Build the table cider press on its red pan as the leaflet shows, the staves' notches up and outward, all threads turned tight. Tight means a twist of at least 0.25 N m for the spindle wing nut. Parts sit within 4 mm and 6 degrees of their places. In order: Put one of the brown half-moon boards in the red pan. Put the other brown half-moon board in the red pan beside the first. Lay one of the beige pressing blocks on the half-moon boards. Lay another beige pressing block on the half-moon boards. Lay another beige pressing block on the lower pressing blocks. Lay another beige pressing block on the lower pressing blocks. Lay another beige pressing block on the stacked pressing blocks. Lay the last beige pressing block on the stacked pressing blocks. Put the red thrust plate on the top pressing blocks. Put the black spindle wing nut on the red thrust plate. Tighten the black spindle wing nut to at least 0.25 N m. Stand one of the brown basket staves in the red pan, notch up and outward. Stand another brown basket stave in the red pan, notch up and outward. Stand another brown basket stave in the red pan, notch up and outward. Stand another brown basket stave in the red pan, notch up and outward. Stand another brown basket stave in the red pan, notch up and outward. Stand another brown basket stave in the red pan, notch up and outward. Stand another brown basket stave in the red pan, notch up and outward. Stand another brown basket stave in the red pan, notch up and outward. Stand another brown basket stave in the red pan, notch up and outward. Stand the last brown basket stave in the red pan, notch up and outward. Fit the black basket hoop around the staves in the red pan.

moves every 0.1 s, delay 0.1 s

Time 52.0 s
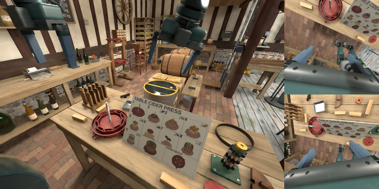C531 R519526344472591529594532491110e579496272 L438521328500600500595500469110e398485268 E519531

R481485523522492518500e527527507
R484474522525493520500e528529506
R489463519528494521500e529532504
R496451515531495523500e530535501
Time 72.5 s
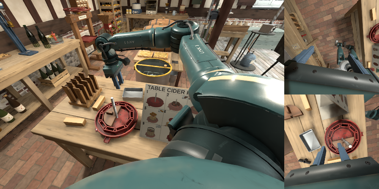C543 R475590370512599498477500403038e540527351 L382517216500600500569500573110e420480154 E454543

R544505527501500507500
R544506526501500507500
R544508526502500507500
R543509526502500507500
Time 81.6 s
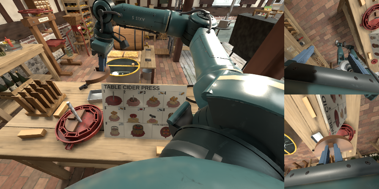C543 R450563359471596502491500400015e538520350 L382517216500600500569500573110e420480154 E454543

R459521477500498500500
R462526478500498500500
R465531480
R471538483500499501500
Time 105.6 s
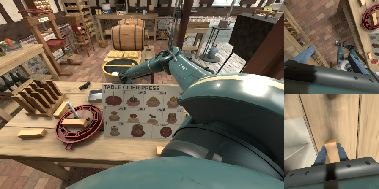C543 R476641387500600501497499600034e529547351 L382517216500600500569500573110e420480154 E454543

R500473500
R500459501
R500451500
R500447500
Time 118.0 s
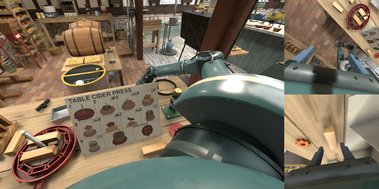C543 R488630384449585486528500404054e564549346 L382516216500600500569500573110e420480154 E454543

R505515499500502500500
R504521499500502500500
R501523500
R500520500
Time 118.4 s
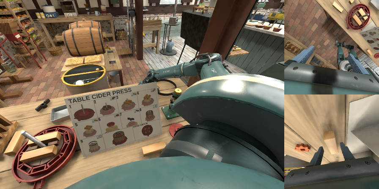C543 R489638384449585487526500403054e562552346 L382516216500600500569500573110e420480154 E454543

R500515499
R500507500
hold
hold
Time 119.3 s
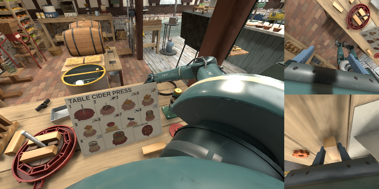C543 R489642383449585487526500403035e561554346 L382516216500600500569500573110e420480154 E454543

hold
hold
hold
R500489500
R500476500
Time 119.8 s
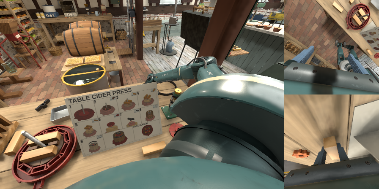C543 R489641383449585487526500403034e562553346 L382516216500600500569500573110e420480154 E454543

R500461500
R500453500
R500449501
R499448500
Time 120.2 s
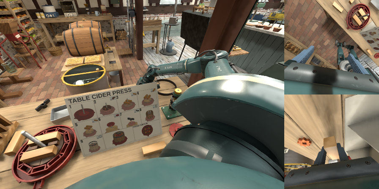C543 R489622384449585487526501403034e568546344 L382516216500600500569500573110e420480154 E454543

R498448498500501500500
R495448496500503500500e511485496
R492450493500505500500e510486496
R488452489500508500500e508489496
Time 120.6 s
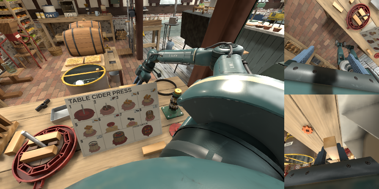C543 R487600382449585489521501402034e573540342 L382517216500600500569500573110e420480154 E454543

R484455485500511500500
R480456482500513500500
R477459480499515500500
R475463478499516500500
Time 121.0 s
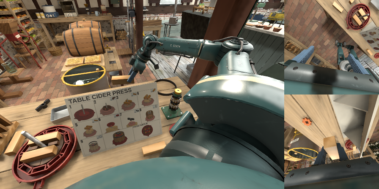C543 R479581374448585499503501400034e575536341 L382517216500600500569500573110e420480154 E454543

R474467476500517500500
R474470475500518500500
R474474475500518500500
R474478476500518500500e475487510
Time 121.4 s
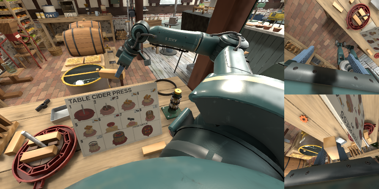C543 R468568364450585513477501403034e569533345 L382517216500600500569500573110e420480154 E454543

R475483477500517501500e474485509
R477487478499516501500
R483494483499512501500
R488499489500508501500
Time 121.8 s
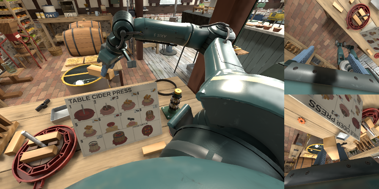C543 R458563355453585523456500410034e558528348 L382517216500600500569500573110e420480154 E454543

R494501495500504500500
hold
hold
hold
B500501500
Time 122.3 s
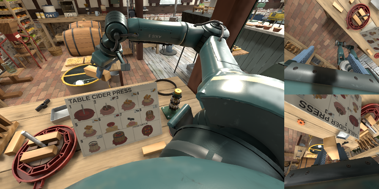C543 R457563353454585525453500412034e556527349 L382517216500600500569500573110e420480154 E454543

B502503499
B504507498
B506512497
B507516496
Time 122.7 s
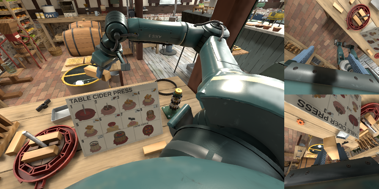C543 R457563353454585525453500412034e555527348 L382516216500600500569500573110e420480154 E454543

B509519495
B511522494
B513526493
B514529492
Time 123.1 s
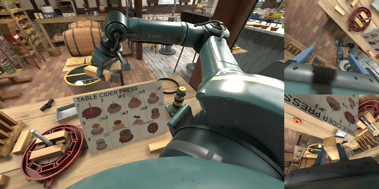C543 R457563353454585525453500412034e555527348 L382516216500600500569500573110e420480154 E454543

B515531491
R500499499 B516533490
B517535490
B518536490
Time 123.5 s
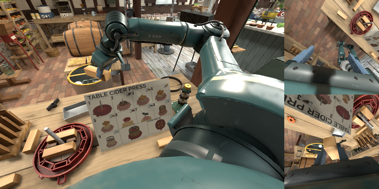C543 R457563353454585525453500412034e555527349 L382517216500600500569500573110e420480154 E454543

B519538489
B519538489
B519539489
B519539489
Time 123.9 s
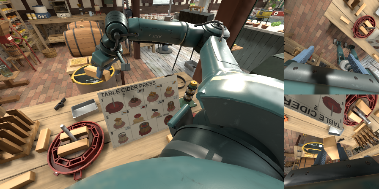C543 R457563353454585525453500412034e556527349 L382517216500600500569500573110e420480154 E454543

B519538489
B518537490
B518536490
B517534491
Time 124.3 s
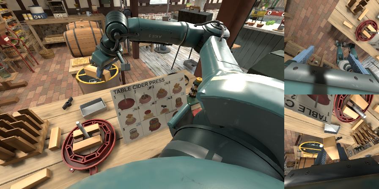C543 R457563353454585525453500412034e556527349 L382517216500600500569500573110e420480154 E454543

B516532491
B514529492
B513526492
B511523493
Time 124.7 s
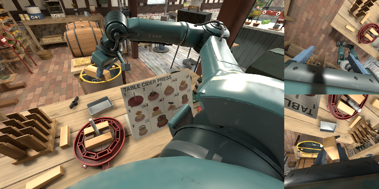C543 R457563353454585525453500412034e556527349 L382517216500600500569500573110e420480154 E454543

B510521494
B508517496
B506513497
B505509497
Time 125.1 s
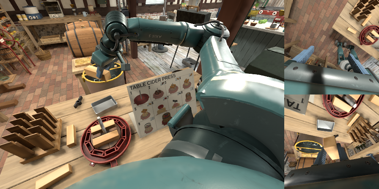C543 R457563353454585525453500412034e556527349 L382517216500600500569500573110e420480154 E454543

R501500500500501501500 B503505498
hold
hold
hold
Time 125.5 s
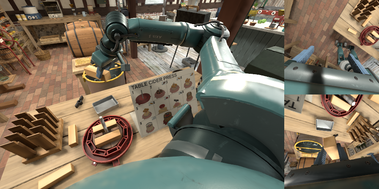C543 R457563353454585525452500412034e556527349 L382517216500600500569500573110e420480154 E454543

hold
hold
R500501500 L500501500
R500506500e500507500 L500507500e500507500
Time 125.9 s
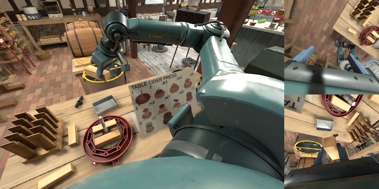C543 R457563353454585525452500412034e556527349 L382517216500600500569500573110e420480154 E454543

R500515500e500516500 L500515500e500516500
R500523500e500522500 L500523500e500522500
R500526500e501523500 L500526500e499523499
R500524500e501522500 L500525500e499522499
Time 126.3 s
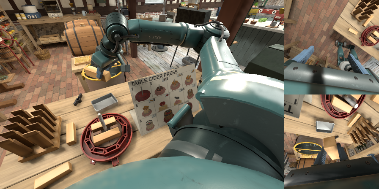C543 R457564353454585525452500412034e556528349 L382518216500600500569500573110e420481154 E454543

R500521500e500521500 L500521500e500521499
R500519500e500520500 L500519500e500520500
R500513500e500518500 L500513500e501518502
R500505499
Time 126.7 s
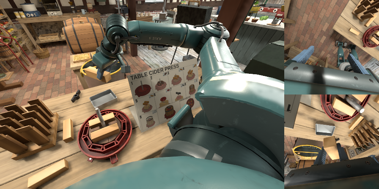C543 R457564353454585525452500412034e556528349 L382517216500600500569500573110e420481154 E454543

hold
hold
hold
hold
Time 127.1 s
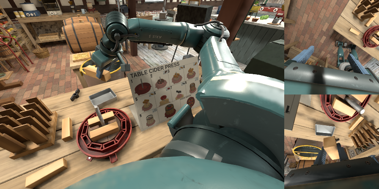C543 R457563353454585525452500412034e556527349 L382517216500600500569500573110e420480154 E454543

R499494493500503500500
R496488484500507500500
R492489471500512500500
R491496462500516500500
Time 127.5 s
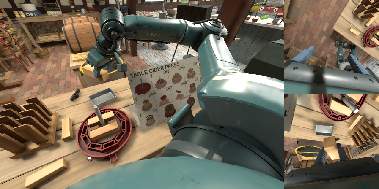C543 R455560346457585529444500417034e550525349 L382517216500600500569500573110e420480154 E454543

R490503459500518500500
R490507458500518500500
R490513457500518500500e448485496
R490517457500518500500
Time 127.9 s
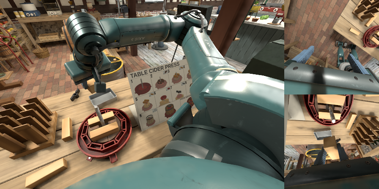C543 R451562328466585540424500435034e531518349 L382517216500600500569500573110e420480154 E454543

R491524459500518500500
R492531463499516501500
R494540473499511501500
R496546483499507500500
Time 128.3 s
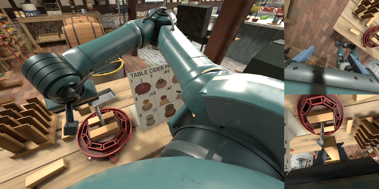C543 R447576313475585546411500453034e509520345 L382517216500600500569500573110e420480154 E454543

R498549492500504500500e480522496
R500546497
R500536499
R500524499
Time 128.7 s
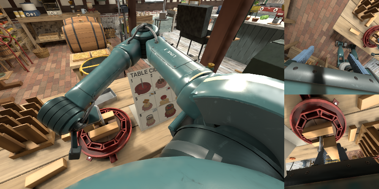C543 R447594311477585547410500457034e502529343 L382516216500600500569500573110e420480154 E454543

R500512499
hold
hold
hold
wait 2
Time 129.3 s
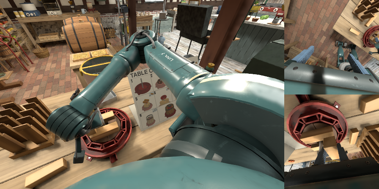C543 R446597310477585547410500457034e501531343 L382516216500600500569500573110e420480154 E454543

R506506502
R510512503501500501500
R508515502
R503513501
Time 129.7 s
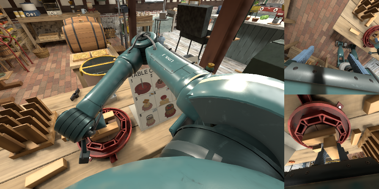C543 R449602311476585548410499456034e503534344 L382516216500600500569500573110e420480154 E454543

R501508500
hold
R500501500
hold
R500501500500500500511
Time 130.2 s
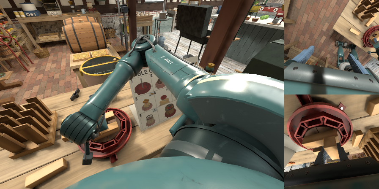C543 R449603311476585548410499457034e503535344 L382516216500600500569500573110e420480154 E454543

hold
hold
hold
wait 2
R500488500
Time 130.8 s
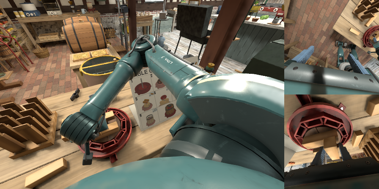C543 R449604311476584548410499457045e503535344 L382516216500600500569500573110e420480154 E454543

R499475500499498500509
R497470498498492499500
R494472495496485497500e514479504
R487481489494476495500e512485503
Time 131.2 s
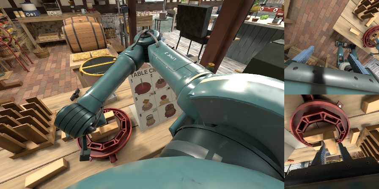C543 R449594311474586544414499450045e507528346 L382516216500600500569500573110e420480154 E454543

R481492482492470493500e507492502
R476500479492468492500
R473503477493467492500
R472506475495466491500
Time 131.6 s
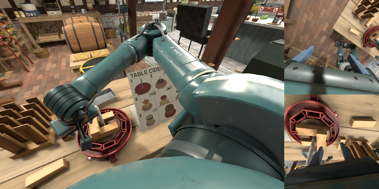C543 R440591303469593521443500418054e507527345 L382517216500600500569500573110e420480154 E454543

R473509475496466490500
R473512476497467489500
R473515477498467489500
R475519478500467490500
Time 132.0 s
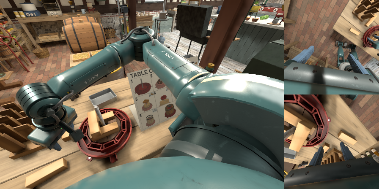C543 R428595293478598502489500401054e494531339 L382516216500600500569500573110e420480154 E454543

R477523480501467490500
R480529483502467490500
R484532487503470491500
R491529493503477494500
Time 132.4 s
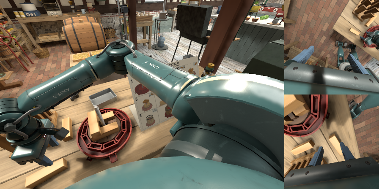C543 R419606285494600497536500407054e480538328 L382517216500600500569500573110e420480154 E454543

R496522497502484496500
R499512499
R500504500
hold
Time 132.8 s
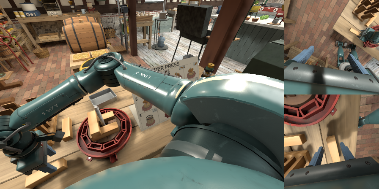C543 R417614283500600500553500415054e477542324 L382517216500600500569500573110e420480154 E454543

hold
hold
R499507500501499500500
R499516500501498500500
R500522499
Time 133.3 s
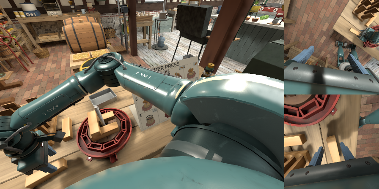C543 R417616283500600500554500416054e477543324 L382517216500600500569500573110e420480154 E454543

R500523500
R500520500
R500514500
R500507500
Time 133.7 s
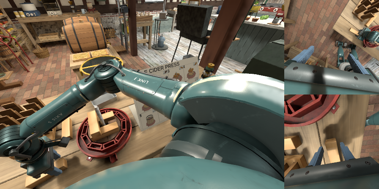C543 R417625283500600500555500416054e476548322 L382517216500600500569500573110e420480154 E454543

hold
hold
R500500500500500500460
R500500500500500500460
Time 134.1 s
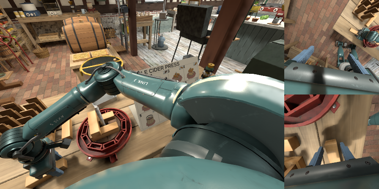C543 R417626283500600501555501416051e476548322 L382517216500600500569500573110e420480154 E454543

R500500500500500500460
R500500500500500500460
R500500500500500500465
hold
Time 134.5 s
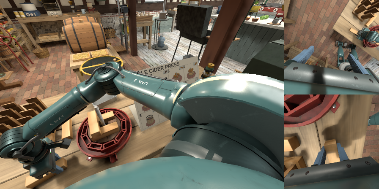C543 R417626283500600501555501416034e476548322 L382517216500600500569500573110e420480154 E454543

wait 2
R500487500
R501473501500501500500
R505459504500505500500
R510451507500509500500
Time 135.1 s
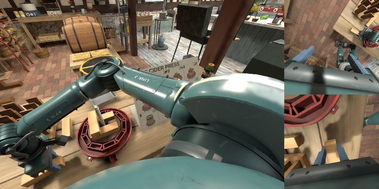C543 R418616284500600501552501415034e478543325 L382517216500600500569500573110e420480154 E454543

R516448511500514500500e517466518
R521451514500519500500
R526453517500524500500
R530457520500528499500
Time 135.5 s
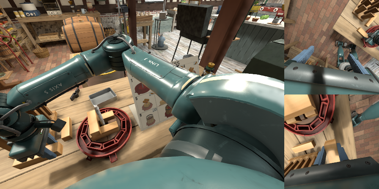C543 R426594289499600500527501404034e487528333 L382516216500600500569500573110e420480155 E454543

R533461523500531499500
R536464524500533500500
R538468526500535500500
R539472526500536499500
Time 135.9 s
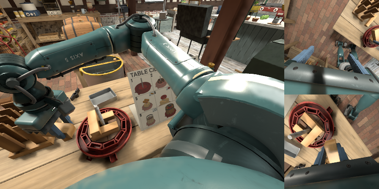C543 R441578299499600501480500402034e503519342 L382516216500600500569500573110e420480155 E454543

R539476526500536499500
R538479526500536499500
R538482526500536500500
R538487526500536500500e549493507
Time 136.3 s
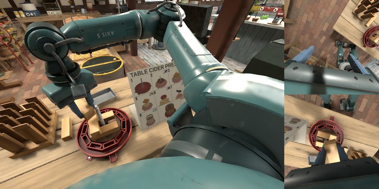C543 R458568310499600500433500426034e523515347 L382516216500600500569500573110e420480155 E454543

R534500523500532499500
R528515519500526499500
R516534511500515500500
R505548504500505500500
